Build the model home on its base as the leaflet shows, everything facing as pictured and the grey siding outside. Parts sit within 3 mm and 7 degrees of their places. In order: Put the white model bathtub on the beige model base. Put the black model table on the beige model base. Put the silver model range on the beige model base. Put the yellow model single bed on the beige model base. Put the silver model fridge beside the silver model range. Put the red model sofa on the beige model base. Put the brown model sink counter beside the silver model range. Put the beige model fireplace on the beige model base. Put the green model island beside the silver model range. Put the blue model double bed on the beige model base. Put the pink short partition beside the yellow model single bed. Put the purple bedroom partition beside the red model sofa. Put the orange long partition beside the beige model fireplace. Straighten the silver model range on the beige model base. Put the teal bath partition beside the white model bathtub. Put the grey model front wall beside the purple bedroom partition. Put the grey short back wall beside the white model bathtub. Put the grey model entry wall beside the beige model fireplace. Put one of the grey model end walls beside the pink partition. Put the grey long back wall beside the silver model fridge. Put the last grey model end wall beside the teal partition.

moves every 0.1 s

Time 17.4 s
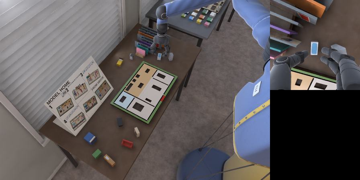C556 R546811546504600499598496480040t500468676i515531678m485530678e643686558

R501516501
R501512499
R500506499500500500500
R501501499
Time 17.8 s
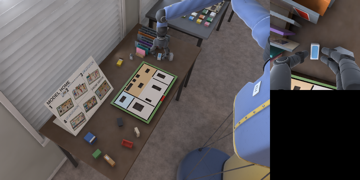C556 R546817546504600499598496480040t500468676i515531678m485530678e642688557

R501499499
hold
hold
Rt500504500i500495500m500495500
hold
